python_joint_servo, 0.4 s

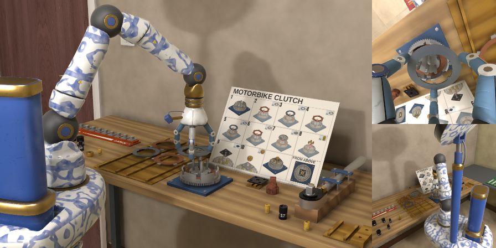R joints 42 22 -10 107 5 51 -64, 340 -344 113, 0 2 -100, 99 16 0, 103, tips 0 -59 147, 52 30 147, -52 29 147. Torso joints 537. Base. Camera -1280 -765 693, 92 25 -28, 26 -96 0
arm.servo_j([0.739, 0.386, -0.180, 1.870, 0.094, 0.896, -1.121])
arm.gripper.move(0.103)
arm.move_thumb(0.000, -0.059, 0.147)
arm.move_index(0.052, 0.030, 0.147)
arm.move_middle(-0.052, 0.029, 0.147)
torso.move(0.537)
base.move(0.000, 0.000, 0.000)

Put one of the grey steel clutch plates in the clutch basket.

arm.servo_j([0.770, 0.432, -0.188, 1.807, 0.103, 0.906, -1.142])
arm.gripper.move(0.088)
arm.move_thumb(0.000, -0.055, 0.147)
arm.move_index(0.045, 0.026, 0.147)
arm.move_middle(-0.045, 0.026, 0.147)
